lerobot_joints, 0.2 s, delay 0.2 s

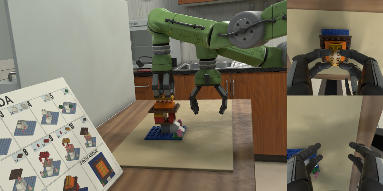R joints -21 -15 32 95 121 146 -42, 398 -76 74, 0 0 -100, -100 -9 0, 72, tips 18 -44 146, 18 44 147, -18 44 147, -18 -44 146. L joints -21 4 60 40 132 132 -112, 532 20 140, 0 0 -100, 8 -100 0, 17, tips 18 17 130, 18 -16 131, -18 -18 131, -18 18 131. Torso joints 772. Base. Camera 234 1015 366, 35 -92 -20, -94 -34 -8
{"right_j1.pos": -21.3, "right_j2.pos": -14.6, "right_j3.pos": 31.6, "right_j4.pos": 95.0, "right_j5.pos": 121.3, "right_j6.pos": 145.9, "right_j7.pos": -42.2, "right_grip.pos": 57, "right_thumb_x.pos": 18.1, "right_thumb_y.pos": -44.0, "right_thumb_z.pos": 146.5, "right_index_x.pos": 18.4, "right_index_y.pos": 44.4, "right_index_z.pos": 146.7, "right_middle_x.pos": -18.4, "right_middle_y.pos": 43.7, "right_middle_z.pos": 146.5, "right_ring_x.pos": -18.4, "right_ring_y.pos": -43.7, "right_ring_z.pos": 146.5, "left_j1.pos": -21.4, "left_j2.pos": 4.1, "left_j3.pos": 60.2, "left_j4.pos": 40.4, "left_j5.pos": 131.9, "left_j6.pos": 131.9, "left_j7.pos": -112.0, "left_grip.pos": 13, "left_thumb_x.pos": 18.3, "left_thumb_y.pos": 16.9, "left_thumb_z.pos": 130.4, "left_index_x.pos": 18.4, "left_index_y.pos": -16.1, "left_index_z.pos": 130.7, "left_middle_x.pos": -18.4, "left_middle_y.pos": -17.6, "left_middle_z.pos": 130.9, "left_ring_x.pos": -18.4, "left_ring_y.pos": 17.7, "left_ring_z.pos": 130.8, "t1.pos": 771.9, "forward.pos": 0.0, "left.pos": 0.0, "turn_left.pos": 0.0}

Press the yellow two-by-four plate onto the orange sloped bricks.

{"right_j1.pos": -21.3, "right_j2.pos": -14.5, "right_j3.pos": 31.6, "right_j4.pos": 94.9, "right_j5.pos": 121.3, "right_j6.pos": 145.9, "right_j7.pos": -42.2, "right_grip.pos": 57, "right_thumb_x.pos": 18.1, "right_thumb_y.pos": -43.8, "right_thumb_z.pos": 146.4, "right_index_x.pos": 18.4, "right_index_y.pos": 44.1, "right_index_z.pos": 146.7, "right_middle_x.pos": -18.4, "right_middle_y.pos": 44.1, "right_middle_z.pos": 146.5, "right_ring_x.pos": -18.4, "right_ring_y.pos": -43.2, "right_ring_z.pos": 147.0, "left_j1.pos": -21.4, "left_j2.pos": 4.9, "left_j3.pos": 58.2, "left_j4.pos": 40.5, "left_j5.pos": 132.9, "left_j6.pos": 130.4, "left_j7.pos": -110.1, "left_grip.pos": 2, "left_thumb_x.pos": 18.3, "left_thumb_y.pos": 15.4, "left_thumb_z.pos": 129.7, "left_index_x.pos": 18.4, "left_index_y.pos": -13.0, "left_index_z.pos": 129.4, "left_middle_x.pos": -18.4, "left_middle_y.pos": -13.0, "left_middle_z.pos": 129.1, "left_ring_x.pos": -18.4, "left_ring_y.pos": 12.8, "left_ring_z.pos": 128.7, "t1.pos": 771.9, "forward.pos": -0.1, "left.pos": 0.0, "turn_left.pos": 0.0}
